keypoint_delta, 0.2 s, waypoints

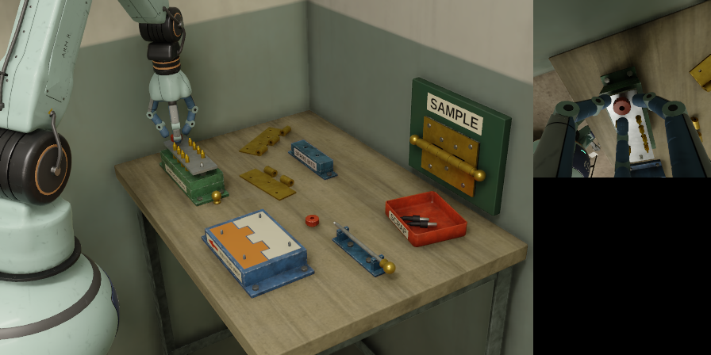R -248 637 1373, -1 100 0, 95 1 -32, 36, tips 0 -26 147, 23 12 146, -22 13 146. Base. Camera 728, -3 49 87, 100 6 0

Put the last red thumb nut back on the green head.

R511480489495500497506500502t500499500i501501500m498501500 B500500500
